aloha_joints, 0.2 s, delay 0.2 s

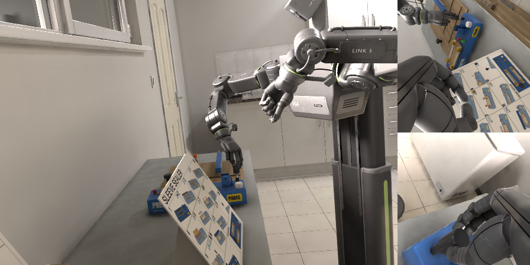R joints 73 76 -102 128 98 -42 -51, 327 -196 129, 0 0 -100, 0 100 0, 17, tips 13 23 104, 20 53 106, 5 52 105, -8 36 47, -18 35 43. L joints 125 76 -113 112 122 -64 -93, 471 269 368, 57 -2 -82, 34 92 21, 0, tips 15 -31 91, 16 -48 92, 6 -37 62, -8 -34 56, -18 -33 50. Torso joints 790. Base. Camera 1009 1031 535, -40 -90 -18, -90 42 -13
[2.178, 1.324, -1.968, 1.961, 2.135, -1.118, -1.615, 0.00, 0.015, -0.031, 0.091, 0.016, -0.048, 0.092, 0.006, -0.037, 0.062, -0.008, -0.034, 0.056, -0.018, -0.033, 0.050, 1.274, 1.333, -1.787, 2.235, 1.703, -0.737, -0.897, 0.21, 0.013, 0.023, 0.104, 0.020, 0.053, 0.106, 0.005, 0.052, 0.105, -0.008, 0.036, 0.047, -0.018, 0.035, 0.043, 0.790, 0.000, 0.000, 0.000]

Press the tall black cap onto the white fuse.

[2.178, 1.325, -1.968, 1.962, 2.135, -1.118, -1.615, 0.00, 0.015, -0.031, 0.091, 0.016, -0.048, 0.092, 0.006, -0.037, 0.063, -0.009, -0.034, 0.056, -0.018, -0.033, 0.050, 1.232, 1.301, -1.803, 2.194, 1.681, -0.694, -0.916, 0.03, 0.015, 0.038, 0.100, 0.019, 0.045, 0.104, 0.005, 0.046, 0.104, -0.009, 0.035, 0.046, -0.018, 0.036, 0.043, 0.790, 0.000, 0.000, 0.000]
